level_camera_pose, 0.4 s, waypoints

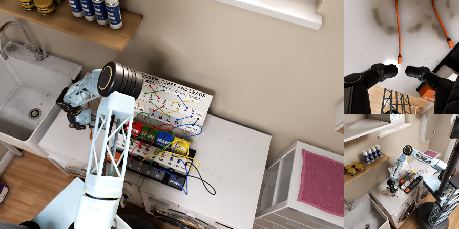R -398 1318 623, 10 99 -4, 99 -9 11, 14, tips 0 -20 158, 30 125 157, 0 18 160, -30 124 157. Base. Camera 1401, 4 88 48, 100 -5 0
R400829406510599496599491511014t500500500i500500500m500500500r500500500 B500500500

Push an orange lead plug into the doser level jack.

R401845405510599496599490512014
